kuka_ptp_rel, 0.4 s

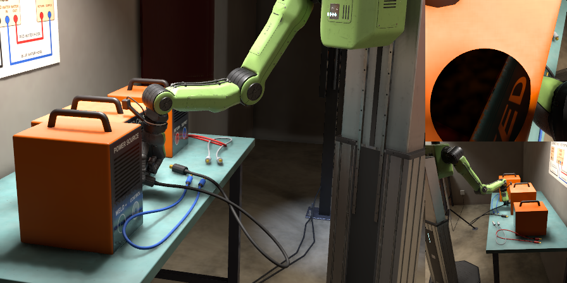R joints 25 11 69 -92 148, 569 -293 56, 57 13 -81, -68 -47 -56, 9, tips -5 36 119, 22 53 122, 9 66 126, -10 43 55. Torso joints 881. Base. Camera 1431 1018 588, -63 -73 -27, -76 65 1

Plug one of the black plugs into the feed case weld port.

PTP_REL {A1 -1.87, A2 -0.79, A3 3.90, A4 -1.86, A5 0.28}
GRIP(0.0)
